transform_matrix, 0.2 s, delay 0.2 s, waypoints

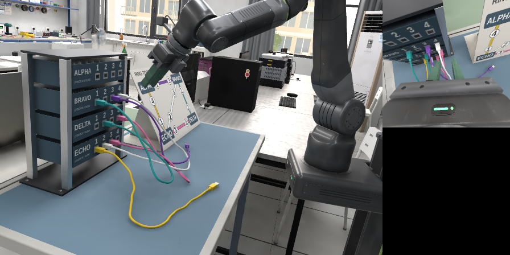R 637 217 264, 57 -15 -81, -33 -94 -5, 27. Camera 374 1061 414, 15 -94 -29, -98 -18 11
matrix: 0.753 -0.330 0.569 0.637 -0.297 -0.943 -0.153 0.217 0.587 -0.053 -0.808 0.264; gripper: 0.027

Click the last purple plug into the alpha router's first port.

matrix: 0.705 -0.498 0.506 0.617 -0.452 -0.864 -0.221 0.169 0.547 -0.073 -0.834 0.239
